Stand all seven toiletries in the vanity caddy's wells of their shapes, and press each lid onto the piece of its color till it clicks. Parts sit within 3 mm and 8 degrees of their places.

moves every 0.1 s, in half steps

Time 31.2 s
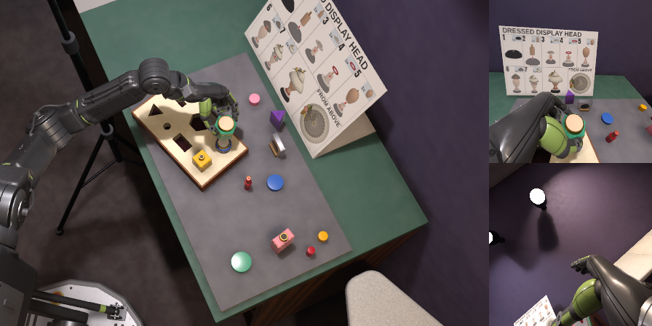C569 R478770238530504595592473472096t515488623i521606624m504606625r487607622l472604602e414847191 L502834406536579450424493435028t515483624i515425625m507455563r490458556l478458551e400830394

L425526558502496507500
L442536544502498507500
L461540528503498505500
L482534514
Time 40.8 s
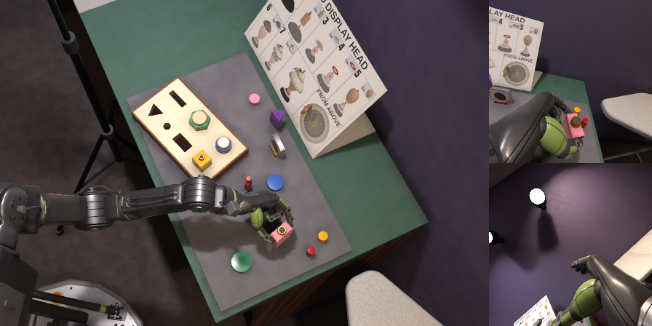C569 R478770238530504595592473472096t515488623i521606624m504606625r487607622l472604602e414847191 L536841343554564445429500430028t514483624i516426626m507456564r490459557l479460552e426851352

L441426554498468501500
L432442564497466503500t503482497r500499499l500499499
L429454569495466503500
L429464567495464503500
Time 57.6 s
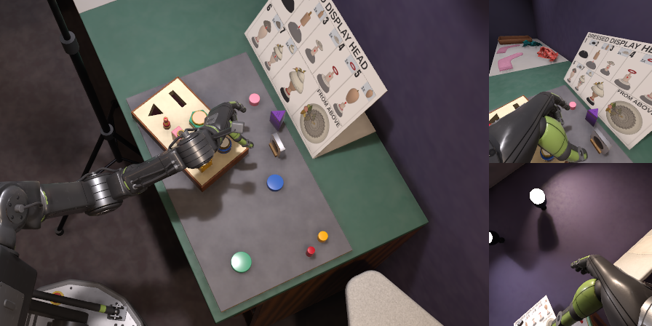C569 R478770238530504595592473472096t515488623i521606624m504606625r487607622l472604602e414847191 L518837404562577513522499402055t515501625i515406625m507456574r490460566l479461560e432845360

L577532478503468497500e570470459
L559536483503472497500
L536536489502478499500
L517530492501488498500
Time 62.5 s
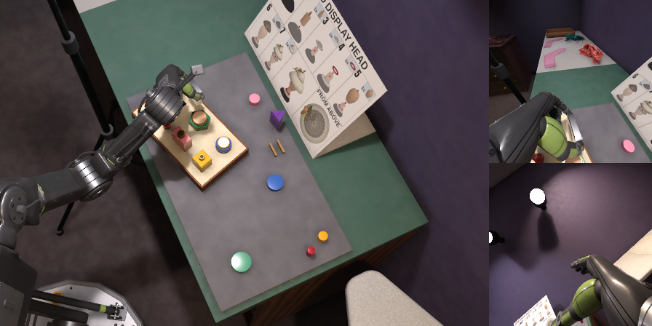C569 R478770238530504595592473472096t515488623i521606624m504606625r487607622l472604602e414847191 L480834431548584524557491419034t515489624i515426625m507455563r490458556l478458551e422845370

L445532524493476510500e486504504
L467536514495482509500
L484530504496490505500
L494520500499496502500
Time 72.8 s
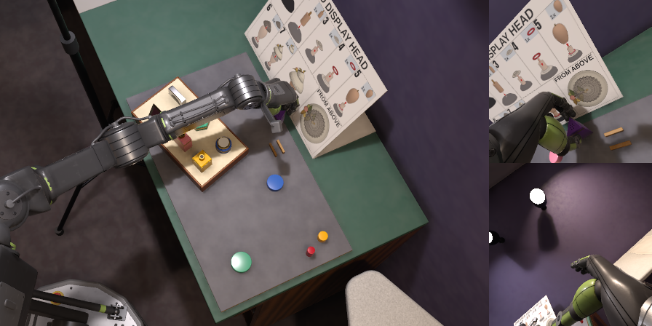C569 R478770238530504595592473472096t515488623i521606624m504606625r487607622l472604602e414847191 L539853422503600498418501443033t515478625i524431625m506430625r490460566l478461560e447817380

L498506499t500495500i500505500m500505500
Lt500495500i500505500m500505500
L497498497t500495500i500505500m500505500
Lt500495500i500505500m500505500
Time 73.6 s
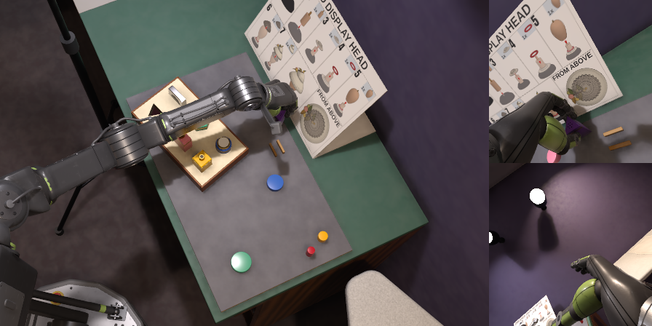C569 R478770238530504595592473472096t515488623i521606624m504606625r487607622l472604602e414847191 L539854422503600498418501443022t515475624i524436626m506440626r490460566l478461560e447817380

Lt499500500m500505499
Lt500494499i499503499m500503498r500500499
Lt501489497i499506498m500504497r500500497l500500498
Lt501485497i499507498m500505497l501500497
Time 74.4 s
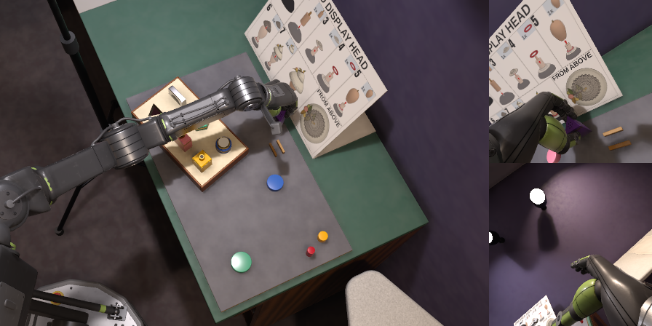C569 R478770238530504595592473472096t515488623i521606624m504606625r487607622l472604602e414847191 L539854422503600498418501443019t516473624i524437625m506442626r490460562l479460556e447817380

L488456499501510502500r500500497l500500498
L463440500499518504500
L435430501499524504500t500491498r500499497l500499498
L415436501498528506500t500490498i499505499m500505498l500499498e433500552
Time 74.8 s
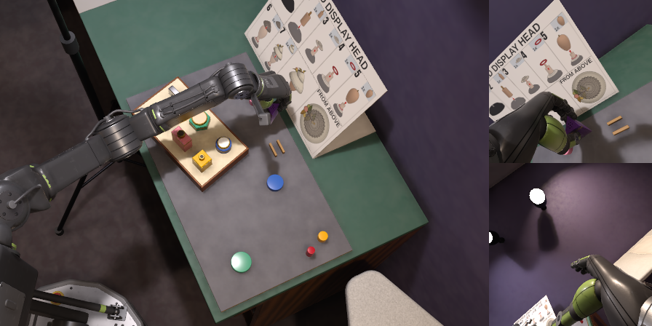C569 R478770238530504595592473472096t515488623i521606624m504606625r487607622l472604602e414847191 L531843422500600499412500453019t516473624i524437625m506442626r491460559l479460553e441817386

L404446500498530508500t500488497i499506498m500506497e427498552
L400456501498530508500r499499499l500499498e425500545
L398464500498528506500t500488497e425502537
L396470502498528506500r499499499e425504529
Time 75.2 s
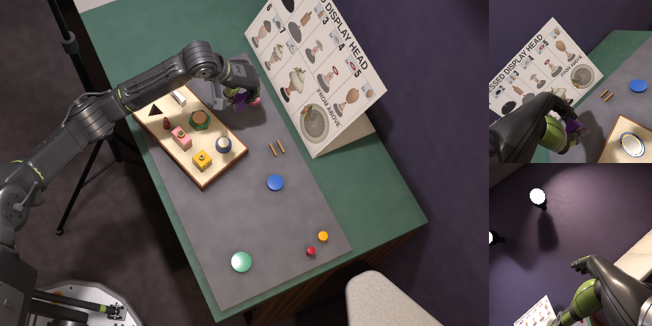C569 R478770238530504595592473472096t515488623i521606624m504606625r487607622l472604602e414847191 L510833422496600499404496474019t516473624i524437625m506442625r490459557l478458551e424817396

L394476501498530508500m500506498r500499499e432508520
L392482499498530508500
L392486499498528508500
L392494501498528508500
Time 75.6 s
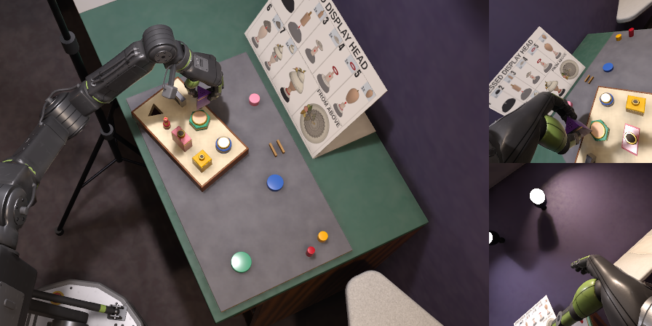C569 R478770238530504595592473472096t515488623i521606624m504606625r487607622l472604602e414847191 L487830422491600501400491496019t516473624i524437625m506442626r490458556l478458551e410821399

L392504501498530508500e441518496
L396520500498528508500e423510499
L406532501498526508500e414498503
L432544499498524506500e429498501
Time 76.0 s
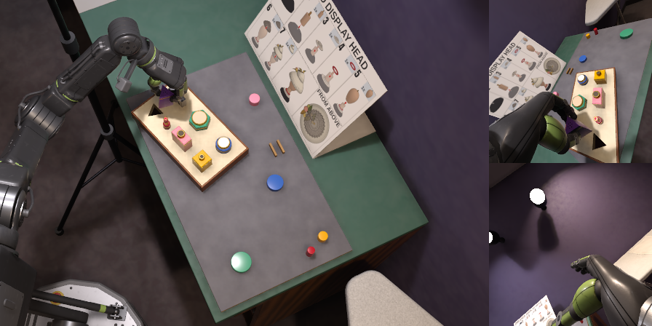C569 R478770238530504595592473472096t515488623i521606624m504606625r487607622l472604602e414847191 L466834423487599502402487517019t516473624i524437625m506442626r490458556l478458551e394823398

L459546499499520504500e458504494
L482538499499510504500
L494524498499504504500t499492498i499504499m500504498r500499500
L499514498
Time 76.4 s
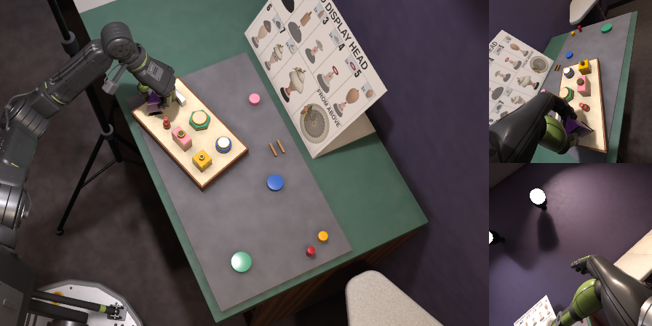C569 R478770238530504595592473472096t515488623i521606624m504606625r487607622l472604602e414847191 L460843423484599503405484526019t516473624i524437625m506442626r490458556l478458551e388825397

hold
hold
hold
L498506499502502499500
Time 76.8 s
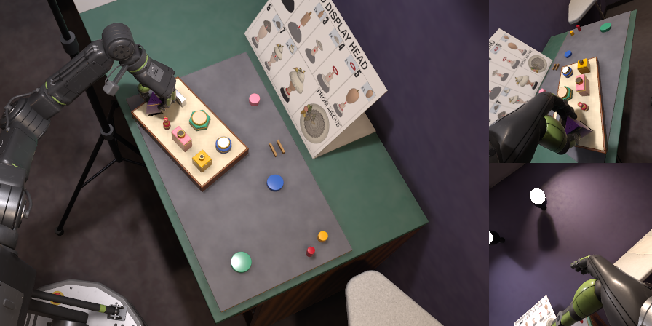C569 R478770238530504595592473472096t515488623i521606624m504606625r487607622l472604602e414847191 L460844423484599503405484527019t515473624i524437625m506441626r490457556l478458551e388825397

L498512499505504497500
L499512498504502499500
L501506498
L505502497
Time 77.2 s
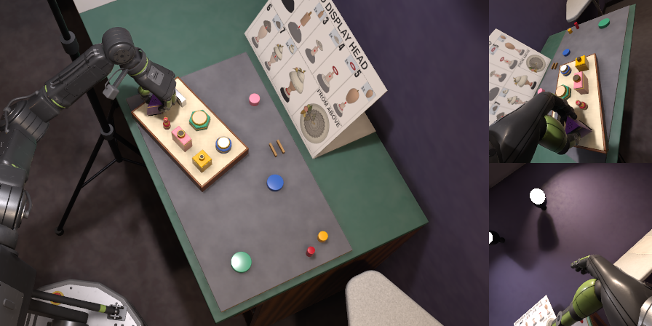C569 R478770238530504595592473472096t515488623i521606624m504606625r487607622l472604602e414847191 L460846423485599506405484528019t515473624i524437625m506441626r490457556l478458551e387826396

L509500496501500498500
L503500497498500491500
L492502500496500484500
L485504502495500480500
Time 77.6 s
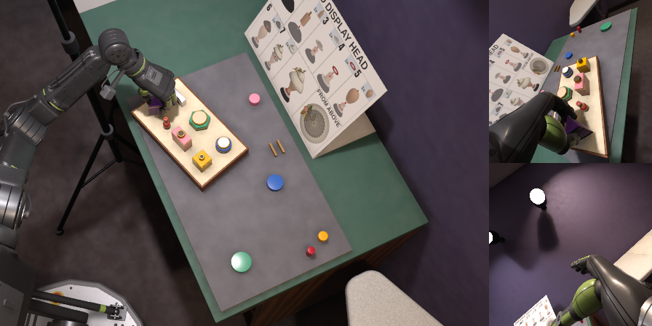C569 R478770238530504595592473472096t515488623i521606624m504606625r487607622l472604602e414847191 L461847423493600504404492528019t515473624i524437625m506441626r490457556l478458551e386828394

L483504501495500482500
L489502501497500489500
hold
hold
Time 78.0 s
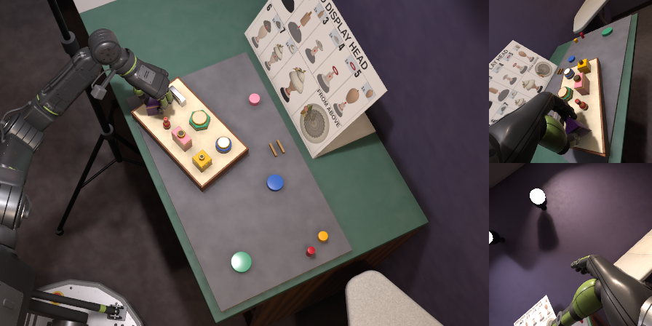C569 R478770238530504595592473472096t515488623i521606624m504606625r487607622l472604602e414847191 L459848424500600502404500528019t515473624i524437625m506441626r490457556l478458551e384832391

hold
hold
L497506497
L497516497t501491498m500504499
L497518497
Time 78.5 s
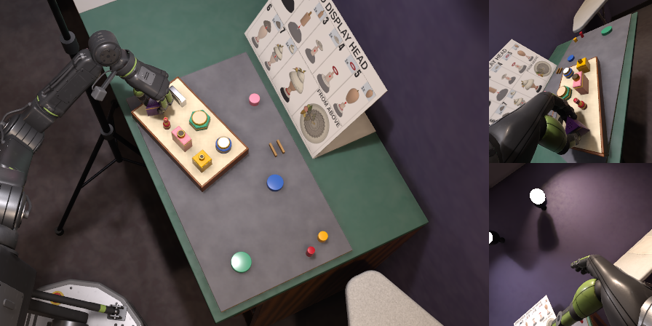C569 R478770238530504595592473472096t515488623i521606624m504606625r487607622l472604602e414847191 L459850423500600502404500528019t515473624i524437625m506441626r490457556l478458551e383833390

L499514498
L499508498
hold
Lt501490498
Lt501488497i499505499m500505498
Lt501491498i499504499m500504498
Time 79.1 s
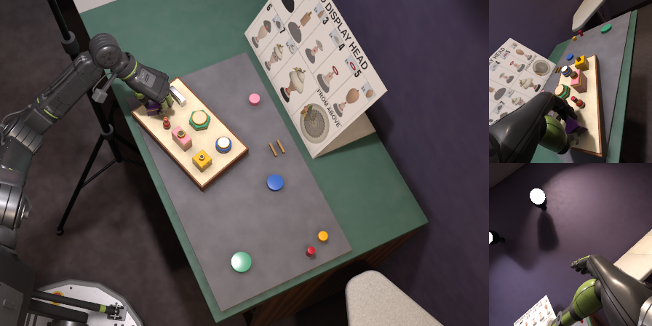C569 R478770238530504595592473472096t515488623i521606624m504606625r487607622l472604602e414847191 L459852423500600502404500528020t515473624i524436625m506441626r490457556l478458551e383833389

L499500498t500497499i500501499m500501499
L499498498t500501500i500499500m500499500
Lt500504500i500497500m500497500
L499494498498500499500t500505500i500495500m500495500
L499480498496498499500t500515500i500484500m500480499r500501502l500502504
L503462497494496500500t500510500i499484500m500476498r500502506l500501503
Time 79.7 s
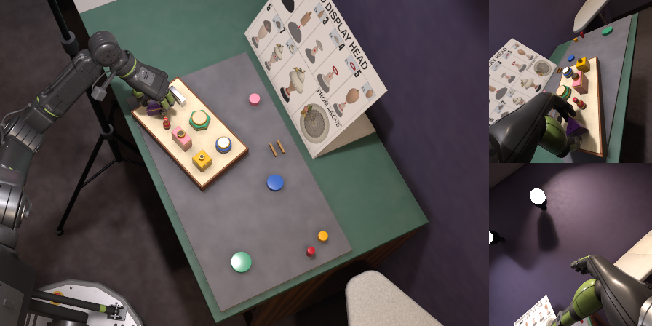C569 R478770238530504595592473472096t515488623i521606624m504606625r487607622l472604602e414847191 L459850423500600500404501527041t515483624i524426625m506428626r490458557l478459553e383833390

L515446490488490499500t500506500i499491500m500484499r500501504l501502506
L528436483480482497500i500499500m500496500r500501503
L539440473478480498500m500503501r500500502l500500503
L546452469478482498500l500500502
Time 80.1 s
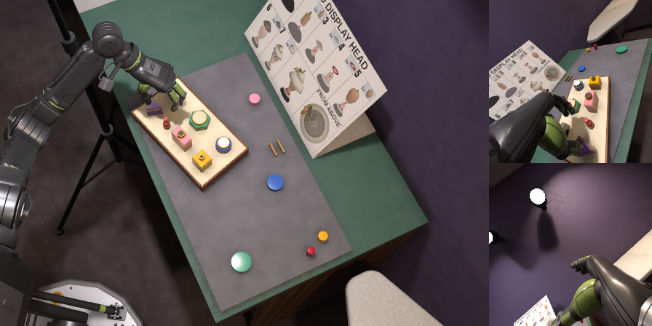C569 R478770238530504595592473472096t515488623i521606624m504606625r487607622l472604602e414847191 L466837418503599485401505515051t515486624i524421625m506420625r490459562l478460557e389830393

L544470469482484497500m500502500r500500502l500500502
L537486473486488498500r500500502
L524496482490492499500r500500502
L511502491494494498500r500500502l500500501
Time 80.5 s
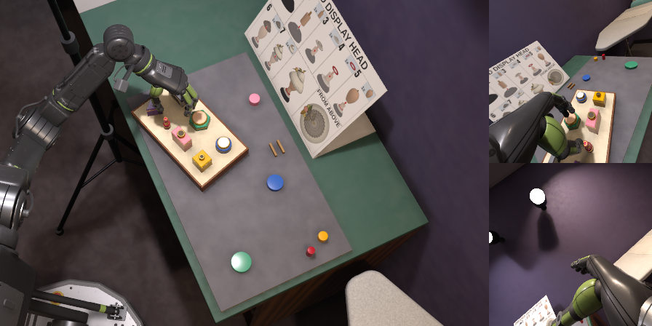C569 R478770238530504595592473472096t515488623i521606624m504606625r487607622l472604602e414847191 L473835413505597476400507506050t515486624i524421625m506421625r490459564l478461559e394830394

L504504495
Lr500501501
Lr500501501
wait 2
Lt500502501i499496501m500505498
Lt500511501i497487501m499518489
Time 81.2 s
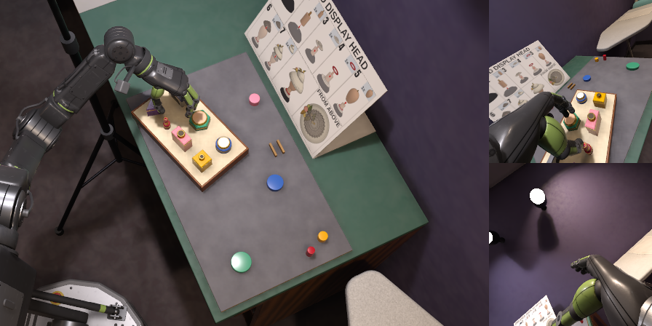C569 R478770238530504595592473472096t515488623i521606624m504606625r487607622l472604602e414847191 L473835413506597476400507505050t515486624i524420626m506422625r490460566l478461560e394831393

Lt500520500i495479500m499530471
Lt500523498i494479497m500529458
Li494486497m501515464
Lm501506479
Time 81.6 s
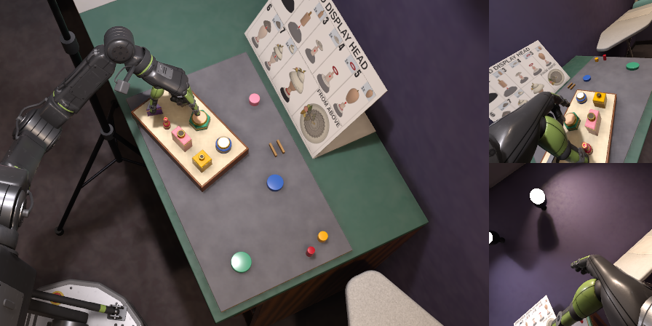C569 R478770238530504595592473472096t515488623i521606624m504606625r487607622l472604602e414847191 L473835413506597476400507505069t515509624i517396624m506455583r490460566l478461560e394831393

Lm500501492
Lm500501496
L499494496498500499500t500490501i500506502m500500498
L509484490496498499500t500483502i500512502
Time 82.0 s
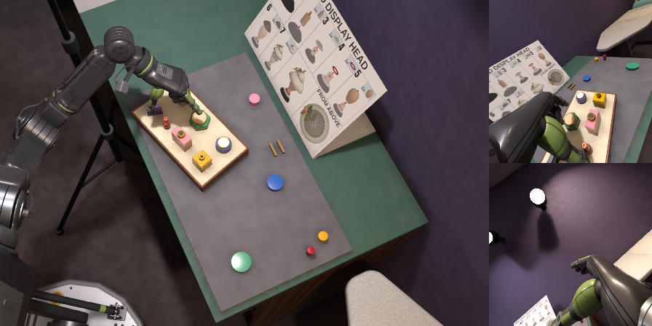C569 R478770238530504595592473472096t515488623i521606624m504606625r487607622l472604602e414847191 L473835413506597475400507505069t515510623i515395624m506456574r490460566l478461560e394831393

L526474482494494498500t500485501
L552472465490492499500t500488500i500512500
L573476448486488498500t500490500i500510500
L583486440484486498500t500494500i500510500
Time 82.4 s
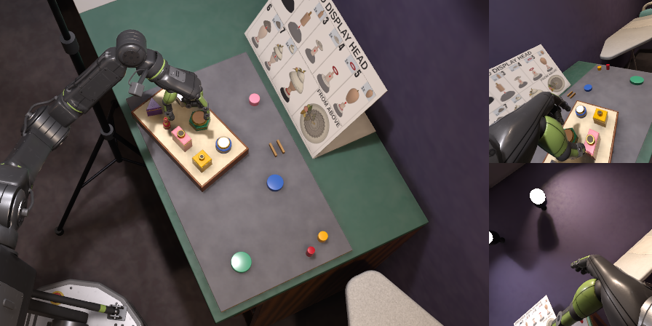C569 R478770238530504595592473472096t515488623i521606624m504606625r487607622l472604602e414847191 L484830406508594468400508498043t515492625i515411626m506456574r490460566l478461560e400829394

L586492439485486496500t500494500i500509500
L586498439485486496500i500501500
L586502439483486495500t500491499i500504500m500500498r500499498l501500498
L586504439482486497500t500501500i500502500m501500500r499500500l501500500
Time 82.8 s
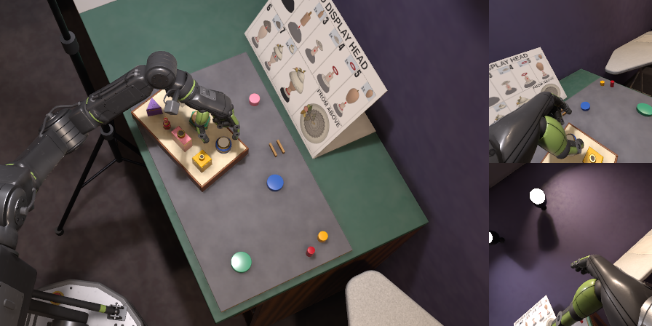C569 R478770238530504595592473472096t515488623i521606624m504606625r487607622l472604602e414847191 L503830392514590458401509487033t515485624i515418626m506456574r490460566l479461559e411829392

L584506438484486498500t500497500i500508499m500500499r500500499l500500499
L584510436485486496500t500503500i500501499m500500501r500500501l500500501
L584514436485486496500
L584516436485486496500
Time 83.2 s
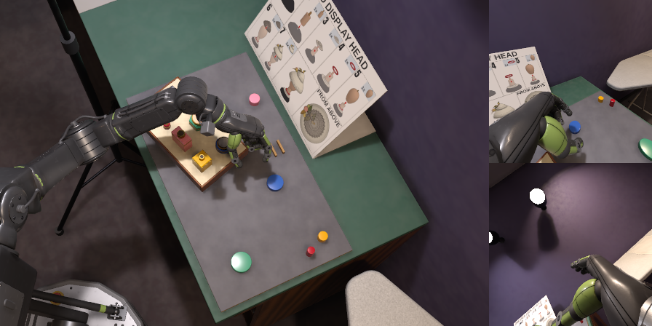C569 R478770238530504595592473472096t515488623i521606624m504606625r487607622l472604602e414847191 L522832379520583449403508476031t515485624i515422625m506456574r490460566l479461559e423831386

L584518438485486496500
L582522438483486495500
L580524437483486495500
L580530437484486498500
